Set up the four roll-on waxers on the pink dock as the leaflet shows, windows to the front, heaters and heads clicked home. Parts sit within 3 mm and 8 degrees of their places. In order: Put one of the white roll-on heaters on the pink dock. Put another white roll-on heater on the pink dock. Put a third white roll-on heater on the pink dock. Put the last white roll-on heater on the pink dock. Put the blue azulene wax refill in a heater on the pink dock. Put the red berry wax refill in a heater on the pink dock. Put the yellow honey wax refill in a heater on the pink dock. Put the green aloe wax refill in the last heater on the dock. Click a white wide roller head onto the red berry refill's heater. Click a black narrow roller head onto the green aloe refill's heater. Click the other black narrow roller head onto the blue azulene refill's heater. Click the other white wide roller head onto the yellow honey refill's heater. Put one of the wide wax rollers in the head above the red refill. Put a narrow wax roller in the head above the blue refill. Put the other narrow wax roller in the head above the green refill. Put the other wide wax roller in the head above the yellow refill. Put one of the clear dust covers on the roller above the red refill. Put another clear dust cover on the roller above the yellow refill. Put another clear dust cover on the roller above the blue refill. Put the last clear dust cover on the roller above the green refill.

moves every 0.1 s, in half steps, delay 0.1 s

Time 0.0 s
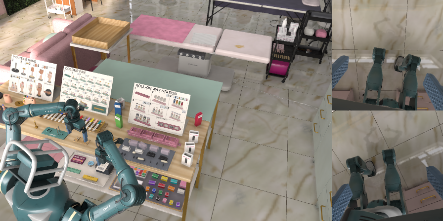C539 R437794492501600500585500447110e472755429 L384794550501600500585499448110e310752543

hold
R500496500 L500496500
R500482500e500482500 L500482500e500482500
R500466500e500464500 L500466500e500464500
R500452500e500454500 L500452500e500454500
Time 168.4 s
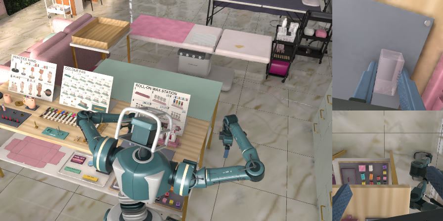C539 R592809545502600500490500400110e610767474 L455861607500600500528500596030e387789582

L500444500
L500410500
L500388503
L502380514502500501500
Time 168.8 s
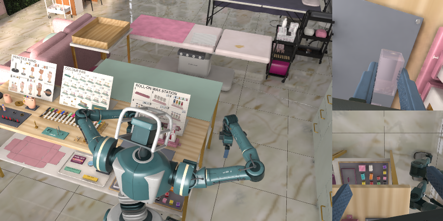C539 R592809545502600500490500400110e610767474 L455841608500600501528499596030e385783581

L504382531504500501500e510450500
L508396559509502502500
L510412586514504501500
L512430603519504502500
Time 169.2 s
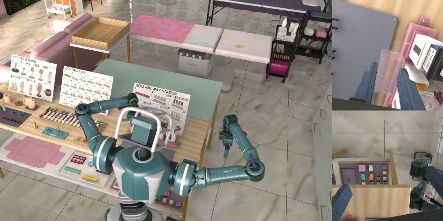C539 R592809545502600500490500400110e610767474 L456821622500600508530492595030e390774582

L511448604520504503500
L507486576516502502500
L504520544
L501526518
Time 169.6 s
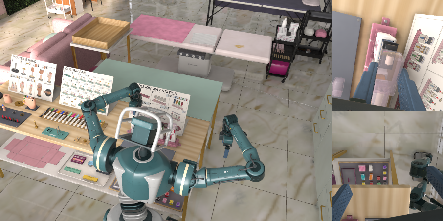C539 R592809545502600500490500400110e610767474 L458818635499599516531485594030e396773585

L501512506502502501500
hold
hold
L501508498
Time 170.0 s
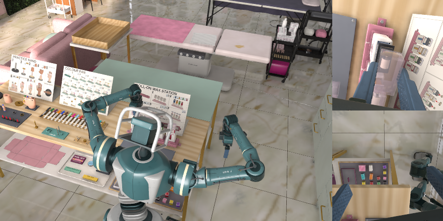C539 R592809545502600500490500400110e610767474 L458819636498599517532484593030e397773585

L501514496
L501518496
L500518497
L500518497
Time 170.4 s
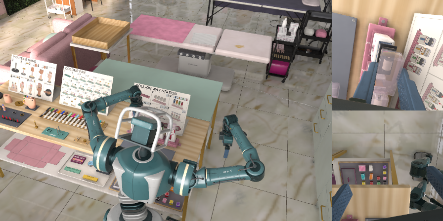C539 R592809545502600500490500400110e610767474 L458823635498599517532484593030e396774585

L501516498
L501512498
L500510500
L499506504
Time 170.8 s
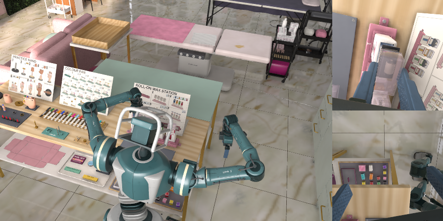C539 R592809545502600500490500400110e610767474 L458825635498599517532484593030e396776585

L498504506497500500500
L499504504492500501500
L500506503486500499500
L500508503484500498500
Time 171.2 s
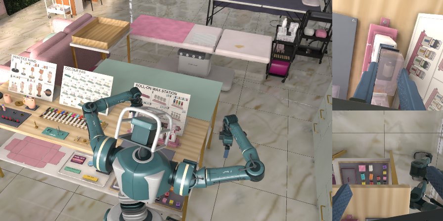C539 R592809545502600500490500400110e610767474 L458827636499600510532491594030e398776586

L500510500483500499500
L501510498486500499500
L500510500490500500500
L500508500496500499500
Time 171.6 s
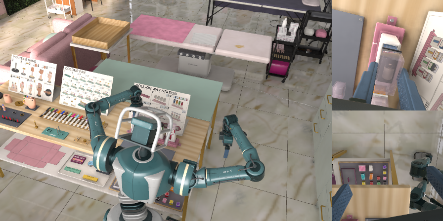C539 R592809545502600500490500400110e610767474 L458828636500600501532499595030e401778588

hold
hold
L500500500
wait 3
L500500500500500500510
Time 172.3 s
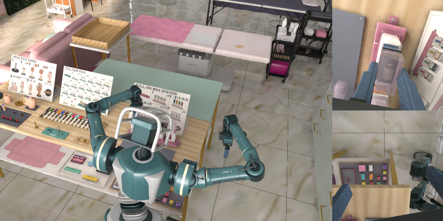C539 R592809545502600500490500400110e610767474 L458828636500600501532500595030e401778588

hold
hold
hold
L500492500
L500470500
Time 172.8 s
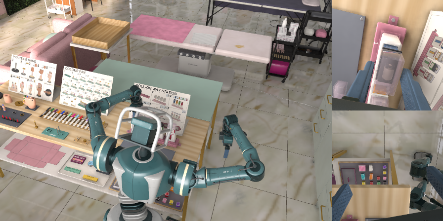C539 R592809545502600500490500400110e610767474 L458828636500600500532500595040e401777588

L508448493500508500504
L519432475500528500500
L533442457500548500506
L543478444499564502500
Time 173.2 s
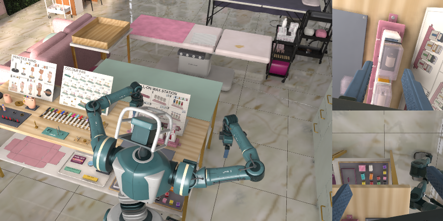C539 R592809545502600500490500400110e610767474 L461817632500600501544499590048e402773587

L549514436499574502506
L553530435498576499500
L553530435498576499505
L551530433497574500500e518506506
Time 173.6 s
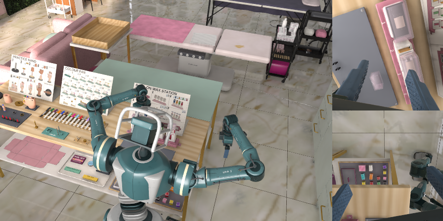C539 R592809545502600500490500400110e610767474 L471819619500600501583499555060e404775588

L551532433500574500506
L551532433500576500500
L550542435498574499505
L547562438498570499500
